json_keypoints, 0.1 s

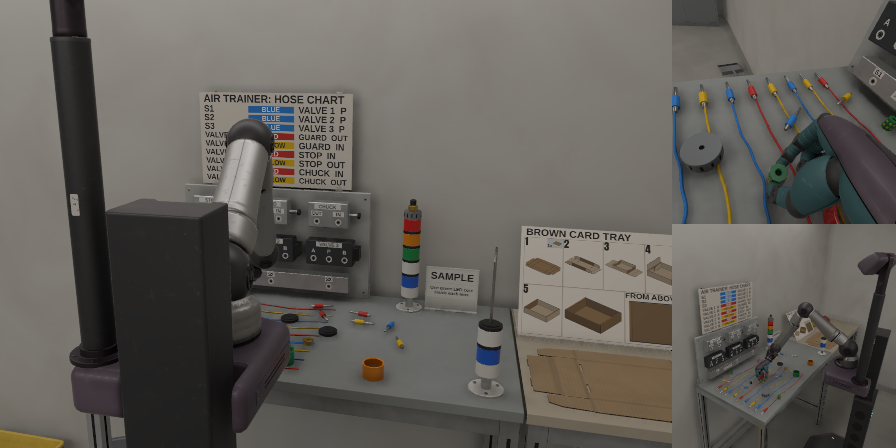R 531 234 42, -32 29 -90, 68 73 -1, 9, tips 15 27 124, 16 58 125, 6 44 70, -10 40 62, -21 39 56. Base. Camera -801 -381 641, 95 20 -24, 21 -98 1
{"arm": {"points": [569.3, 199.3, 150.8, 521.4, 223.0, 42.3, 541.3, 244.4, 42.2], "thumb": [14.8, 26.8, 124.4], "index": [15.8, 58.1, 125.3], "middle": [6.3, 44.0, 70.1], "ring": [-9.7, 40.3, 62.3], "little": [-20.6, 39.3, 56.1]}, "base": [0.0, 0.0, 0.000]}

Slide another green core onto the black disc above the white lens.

{"arm": {"points": [558.3, 154.2, 199.0, 514.2, 182.3, 90.5, 528.1, 196.6, 90.4], "thumb": [15.8, 30.8, 123.4], "index": [16.8, 54.0, 124.3], "middle": [6.3, 44.0, 67.1], "ring": [-9.7, 40.3, 59.3], "little": [-20.6, 40.3, 54.1]}, "base": [0.0, -0.1, 0.000]}
